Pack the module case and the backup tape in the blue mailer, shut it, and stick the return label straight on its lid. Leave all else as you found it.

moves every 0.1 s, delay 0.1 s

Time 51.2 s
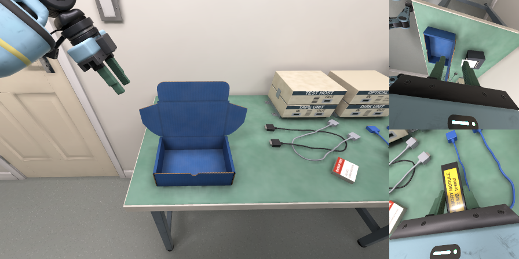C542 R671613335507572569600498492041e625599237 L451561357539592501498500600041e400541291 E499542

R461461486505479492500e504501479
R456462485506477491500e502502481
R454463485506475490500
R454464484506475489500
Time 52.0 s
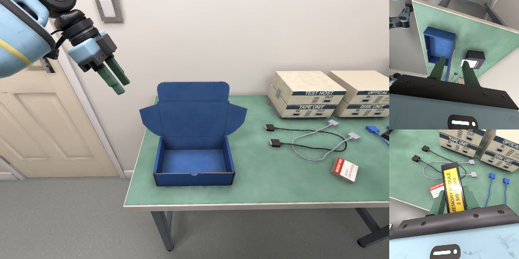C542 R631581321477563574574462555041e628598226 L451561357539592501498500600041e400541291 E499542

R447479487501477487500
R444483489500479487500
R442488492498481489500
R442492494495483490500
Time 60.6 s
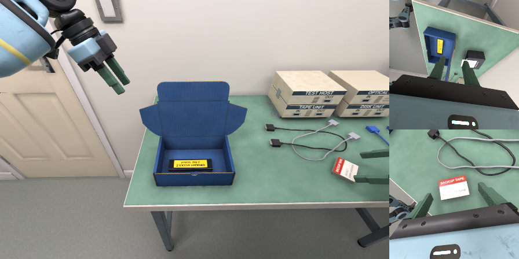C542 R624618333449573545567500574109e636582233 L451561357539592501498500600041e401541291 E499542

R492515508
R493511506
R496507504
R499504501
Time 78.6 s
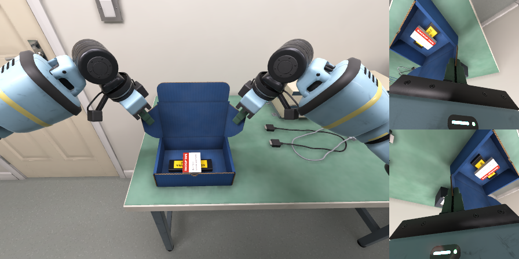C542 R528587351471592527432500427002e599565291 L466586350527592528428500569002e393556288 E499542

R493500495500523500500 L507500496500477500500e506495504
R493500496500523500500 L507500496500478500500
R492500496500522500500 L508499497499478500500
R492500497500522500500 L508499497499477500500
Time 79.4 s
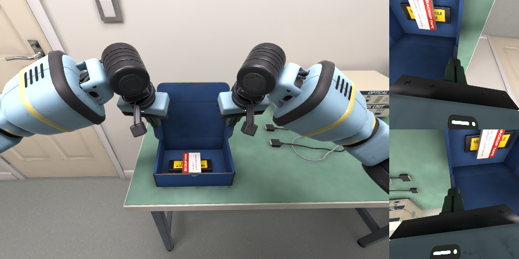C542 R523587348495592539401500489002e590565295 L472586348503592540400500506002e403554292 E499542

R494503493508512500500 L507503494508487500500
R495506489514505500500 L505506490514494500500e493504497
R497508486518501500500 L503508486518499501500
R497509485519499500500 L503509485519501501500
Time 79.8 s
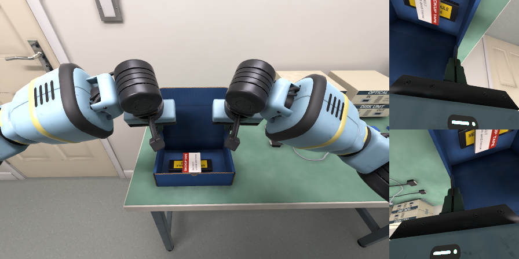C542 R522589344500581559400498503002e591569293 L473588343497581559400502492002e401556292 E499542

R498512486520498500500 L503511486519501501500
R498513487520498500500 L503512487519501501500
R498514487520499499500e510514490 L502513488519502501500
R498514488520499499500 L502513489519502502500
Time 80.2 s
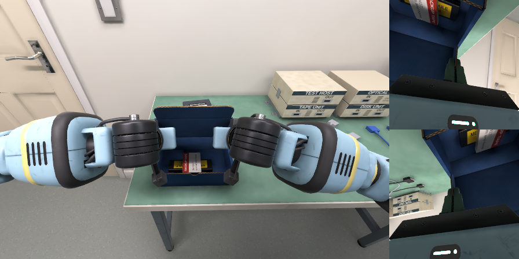C542 R522594338500559580400497502002e597576288 L473593338497559581400504493002e398563289 E499542

R497515490519498499500 L502514490519501502500
R498514491518498499500 L503513492517501501500e502516497
R498511493513499499500 L503510494513501501500e503510499
R497508495508499499500 L503506496508501501500
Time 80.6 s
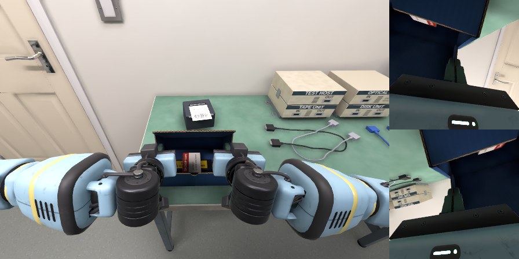C542 R522598336499541591400496501002e600583284 L473598335496540591400505494002e398569287 E499542

L503503498
L503501499
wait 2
R497502499500498499518
hold
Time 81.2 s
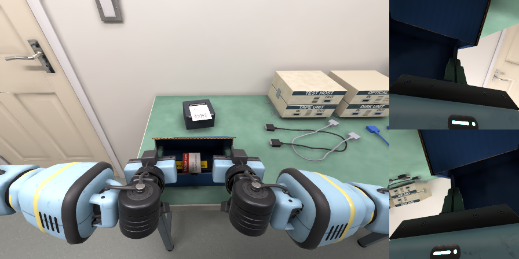C542 R522599335499537593400495501002e600584283 L473599334496537593400505494002e398570287 E499542

hold
R500500501500500499500 L501500500500501501500
R501499498
R501497493
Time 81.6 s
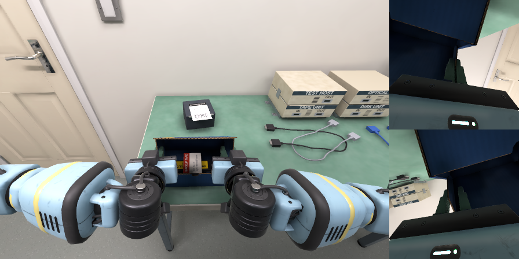C542 R521599334498537593400496500020e600584283 L474598334497538593400504495002e398570287 E499542

R500494485
R500490475e498500501
R500488471499500501500e497499502
R502488471497500502500e498500501
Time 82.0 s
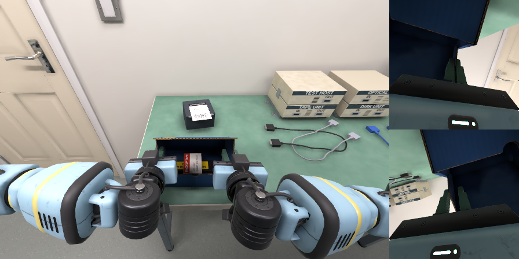C542 R522596327498538593400496500020e599584283 L474599334498538593400504496002e398570287 E499542

R505489480490500505500e504498499
R510493495481500510500e515493495
R514495504475499514500e524489491
R515496506473499516500e527488488
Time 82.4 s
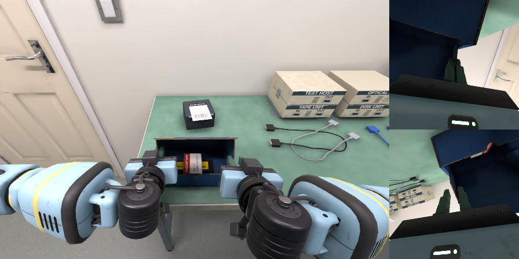C542 R525592321493555583401485501020e605582282 L474599334498538593400504496002e398570287 E499542

R515496505473501516503
R515498503473502516500
R515500501473504516505
R515501501473505516500
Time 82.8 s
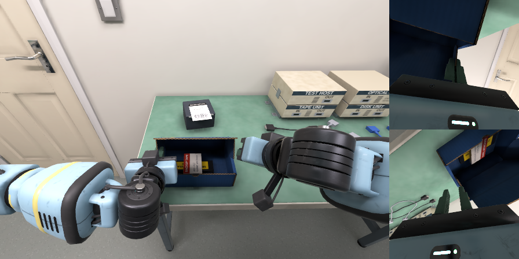C542 R531591323478580556407465513028e614578277 L474599334498538593400504496002e398570287 E499542

R515503501474507516506
R516505500475508516500
R516506500475510516508
R516508500476512516500
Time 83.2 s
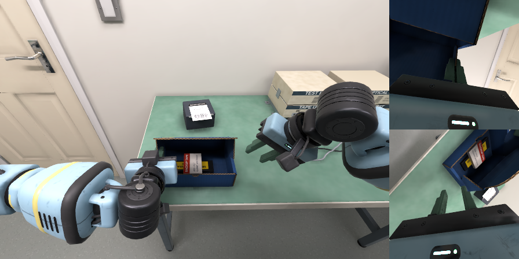C542 R538592323462589526420454539041e618579272 L474599334498538593400504496002e398570287 E499542

R514510501479513517510
R512510502481514519500
R509510503485514521511
R504510505489514523500
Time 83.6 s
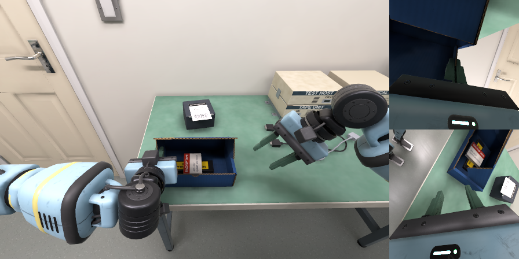C542 R544596324441581508444452568059e622584264 L474599334497538593400504496002e398570287 E499542

R497508508494513525512e507517475
R487504511499510527500
R477497513505506527500
R468491514509503526500
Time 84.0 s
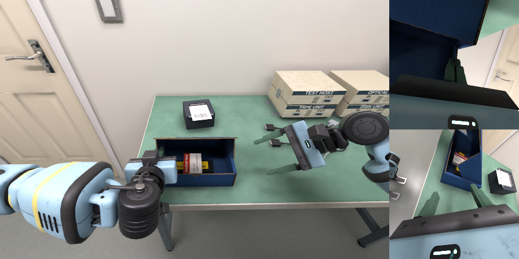C542 R541598328417553515477443579075e622593255 L474598334497538593400504496002e398570287 E499542

R468489512509500522500
R476490509507499515500
R486494505505499508503
R494498502502500503500
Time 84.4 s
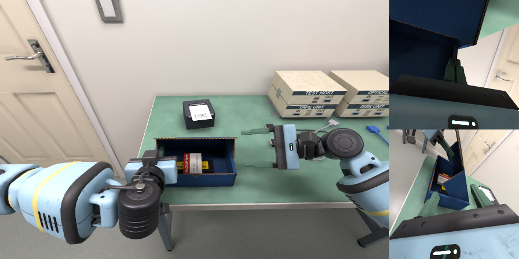C542 R529593332406526520496430571075e613603255 L474598334497538593400504496002e398570287 E499542

hold
hold
hold
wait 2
R497501499501501500500
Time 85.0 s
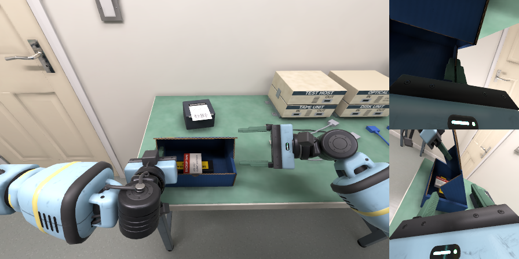C542 R529593332405524520497429571078e612603255 L474598334497538593400504496002e398570287 E499542

R492502498501503500500
R486503500
R483503502
R485503503500501500500
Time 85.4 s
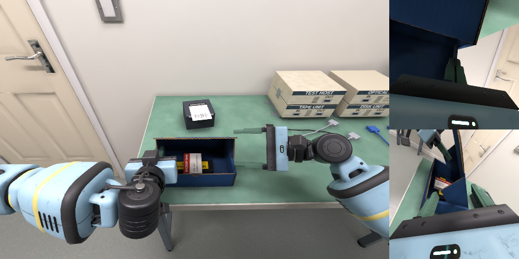C542 R522595332406524523499429570078e611605255 L474598334497538593400504496002e398570287 E499542

R489503503
hold
R498501501
hold
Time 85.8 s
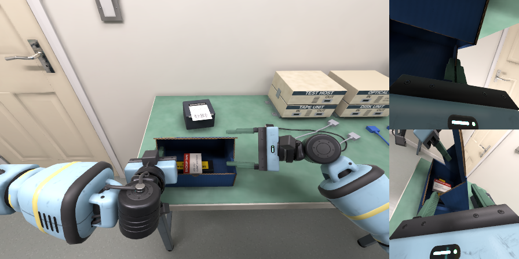C542 R520595333406524524500429570078e609605257 L474598334497538593400504496002e398570287 E499542

R500500500500500500475
hold
hold
hold
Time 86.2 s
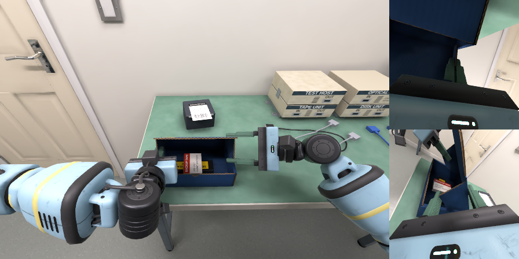C542 R520595333406524524500429570059e609605257 L474598334497538593400504496002e398570287 E499542

hold
hold
L500501501500499500518
hold
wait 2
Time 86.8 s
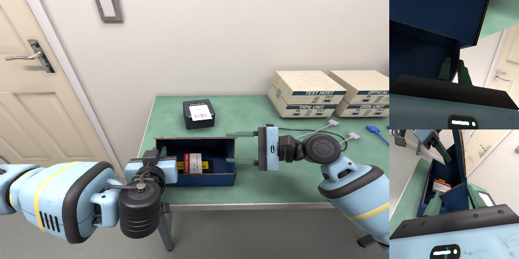C542 R520595333406524524500429570059e609605256 L474599334497538592400504495020e398570287 E499542

L500499497
L500497493
L501493485
L501490476
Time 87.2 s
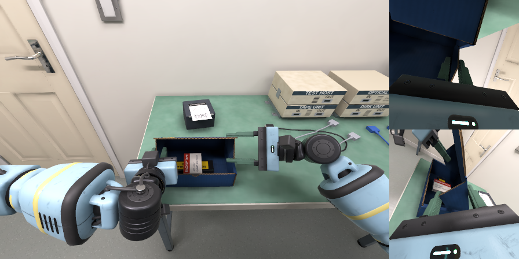C542 R520595333406524524500429570059e609605257 L474598332497538593400504495020e399571287 E499542

L500488471e503498502
L497486472498500499500e501497501
L486484485492497495500e487492496
L469483505484494489500e466486484
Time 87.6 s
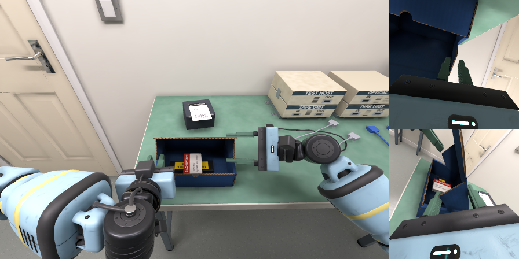C542 R520595333406524524500429570059e609605257 L471591321497543590400507493020e397569287 E499542

L460481518478491485500e456479478
L460481521476489483500
L467482521475487482500
L474483521474485482500
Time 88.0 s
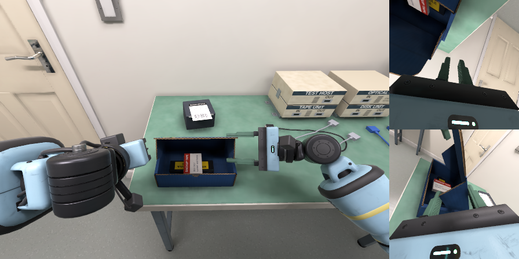C542 R520595333406524524500429570059e609605256 L457584328497568573406523476020e382561278 E499542

L483485520474483482509
L491488519474481483500
L499490518475479483513e519491516
L507492517476478484500e522485518
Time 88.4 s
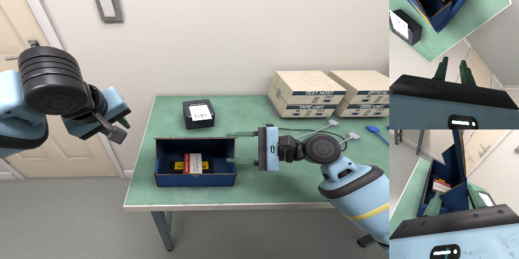C542 R520595333406524524500429570059e609605256 L450578337504591542424530442036e386557282 E499542

L514494516477477485509e525483519
L520496515477476486500e527484518
L526497515478476486511e530486518
L533498515478475486500e534492517
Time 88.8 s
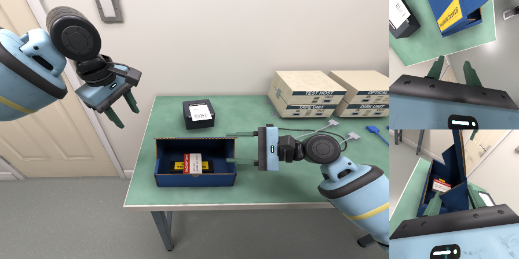C542 R520595333406524524500429570059e609605257 L459575344518598507461514409059e397550290 E499542

L540500513478475485511
L547500512479476485500
L552503509478478485513
L557504506478479484500
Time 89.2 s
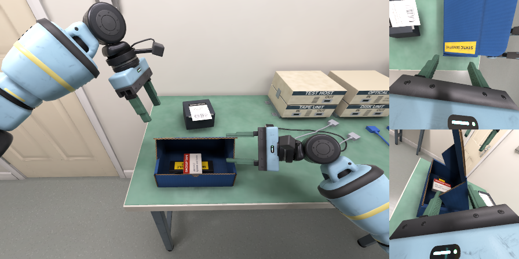C542 R520595333406524524500429570059e609605257 L476575349538592488492490401077e415551297 E499542

L559506501477482484515
L559506495477486484500
L555506486476491485509
L548504476476497486500
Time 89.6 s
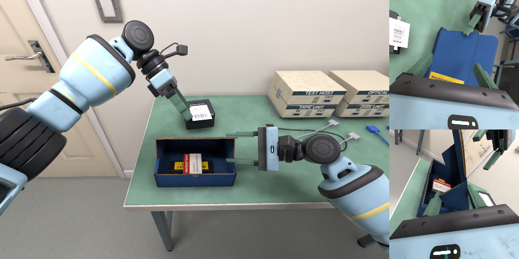C542 R520595333406524524500429570059e609605257 L501577348563572470509455411105e433558299 E499542

L535503473479501489500e518516498
L519502476485503494500
L507500485491503497500
L502499493
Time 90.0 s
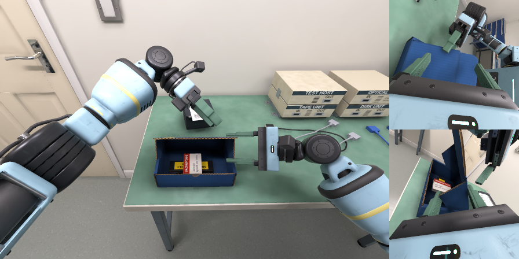C542 R520595333406524524500429570059e609605256 L514578338570552451501431427106e438563298 E499542

hold
hold
hold
L500503497500499500500
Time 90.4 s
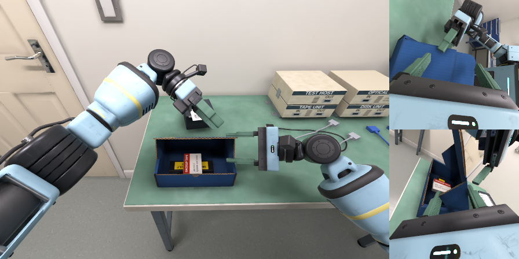C542 R520595333406524524500429570059e609605257 L514578337570551450499430428106e438564298 E499542

L500506493
L500509490501498500500
L500509488502498500500
L500507490504499500500
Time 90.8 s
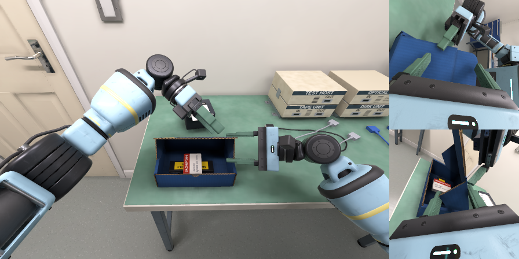C542 R520595333406524524500429570059e609605257 L514581333571551453501431427106e432570296 E499542

L500505494507500500500
R500500500500500500500 L500505495509500500500
L500506496510501500497
R500499501 L500506496511501501500
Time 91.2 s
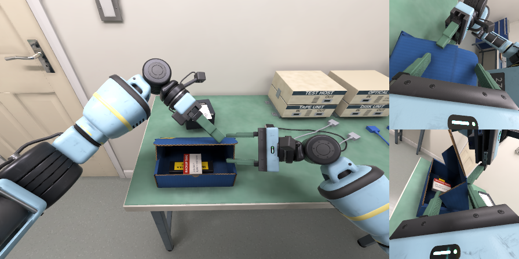C542 R520595333406524524499428569059e609606256 L514582331572557461501442418103e427572295 E499542

L500507497513501501496
L501508497514500501500
L500509498514500501495
L500509499515501501500
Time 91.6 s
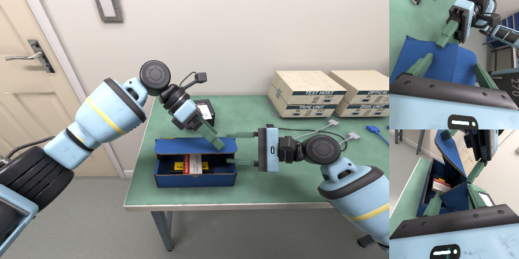C542 R520595333406524524499428569059e609606256 L514584330572563471502457410094e422574294 E499542

L500510500516501501493
L500510500516500501500
L500510501516500501492
L500510502516500501500
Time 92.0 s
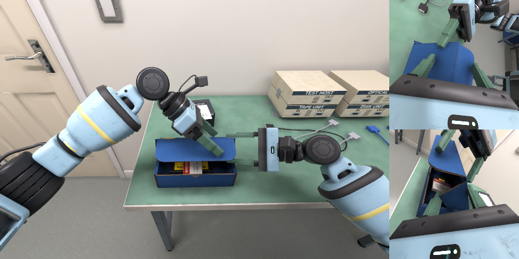C542 R520595333406524524499428569059e609606256 L514587330572568487502479402080e418576293 E499542

L500511503515500501491
L500510504515501501500
L499510503514501502490e491501497
L499509505514500502500
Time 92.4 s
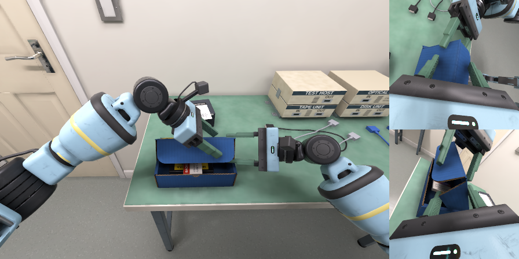C542 R520595333406524524499428570059e609606256 L514589331572570503502502400062e413578291 E499542

L500508503512500502490
L500507505511500502500
L500506503509501501494
L500505503507500500500
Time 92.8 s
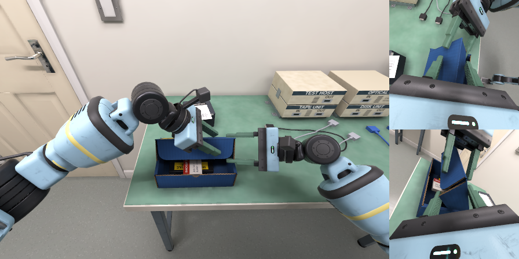C542 R520595333406524524499428570059e609606257 L514590333571569515502519402048e411578290 E499542

L500505502504500500500
L500505502502500500500
hold
hold
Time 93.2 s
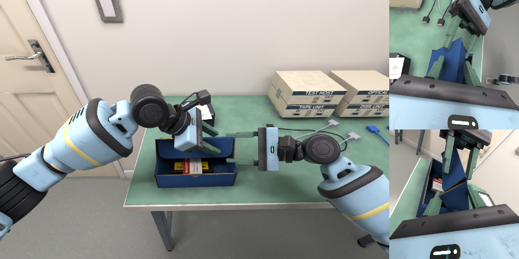C542 R520595333406524524499428569059e609606257 L514590333571569517501523403048e411578290 E499542

R500500500499500500513
hold
hold
hold
